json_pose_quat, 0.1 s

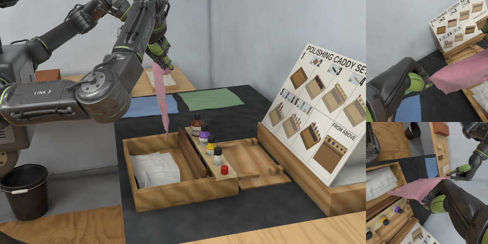R 498 -75 319, 50 2 -87, -36 92 -18, 0, tips 10 41 124, 20 46 124, 6 45 63, -10 43 56, -22 42 51. L 489 130 328, 14 -14 -98, -99 -3 -14, 0, tips 15 -37 126, 16 -52 126, 6 -45 63, -10 -43 56, -22 -42 51. Base. Camera 332 -1124 591, 18 91 -39, 98 -21 -5
{"right": {"position": [0.498, -0.075, 0.319], "rotation": [0.254, -0.199, 0.946, -0.042], "gripper": 0.000, "thumb": [0.010, 0.041, 0.124], "index": [0.020, 0.046, 0.124], "middle": [0.006, 0.045, 0.063], "ring": [-0.010, 0.043, 0.056], "little": [-0.022, 0.042, 0.051]}, "left": {"position": [0.489, 0.130, 0.328], "rotation": [0.001, 0.712, -0.696, 0.098], "gripper": 0.000, "thumb": [0.015, -0.037, 0.126], "index": [0.016, -0.052, 0.126], "middle": [0.006, -0.045, 0.063], "ring": [-0.010, -0.043, 0.056], "little": [-0.022, -0.042, 0.051]}, "base": [0.000, 0.000, 0.000]}

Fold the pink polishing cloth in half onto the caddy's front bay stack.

{"right": {"position": [0.503, -0.099, 0.315], "rotation": [0.253, -0.199, 0.946, -0.043], "gripper": 0.001, "thumb": [0.017, 0.053, 0.120], "index": [0.020, 0.037, 0.120], "ring": [-0.010, 0.044, 0.055]}, "left": {"position": [0.491, 0.107, 0.326], "rotation": [0.002, 0.712, -0.696, 0.098], "thumb": [0.016, -0.054, 0.120], "index": [0.018, -0.039, 0.121], "middle": [0.006, -0.044, 0.063], "ring": [-0.010, -0.044, 0.055]}}
